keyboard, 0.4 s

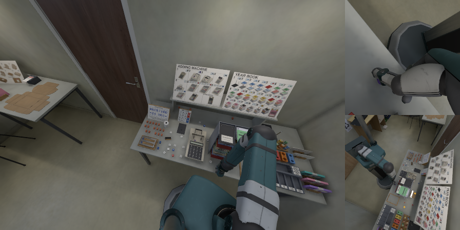R 377 1035 216, 7 80 59, -10 60 -79, 0, tips 64 45 113, 21 48 121, 6 38 106. Base. Camera 1078, 0 81 59, 100 0 0

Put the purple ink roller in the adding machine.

> d9 f23 w3 e1
